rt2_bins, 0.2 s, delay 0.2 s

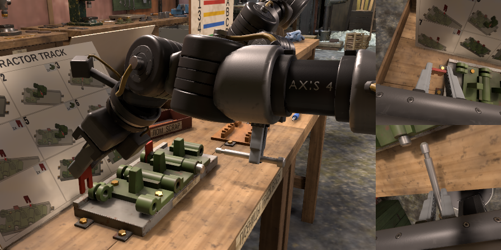R 328 -108 64, 11 24 -96, -39 -88 -26, 11. L 608 93 135, 61 -27 -74, -40 -92 0, 25. Base. Camera 427 618 380, 5 -94 -33, -100 -5 0

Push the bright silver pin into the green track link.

0 145 157 118 133 124 128 254 128 128 128 128 128 128 232 128 128 128
